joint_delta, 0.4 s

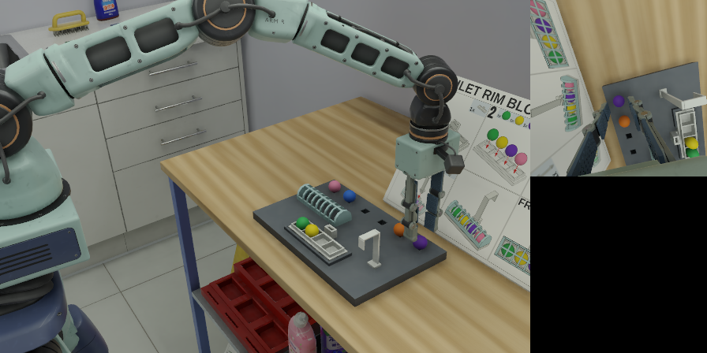R joints 7 70 -23 51 25 63 58, 671 -191 70, 0 -1 -100, -100 -9 0, 40. Torso joints 435. Base. Camera 53 -860 693, 36 79 -50, 89 -45 -7

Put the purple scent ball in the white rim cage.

R506521505492506486504500
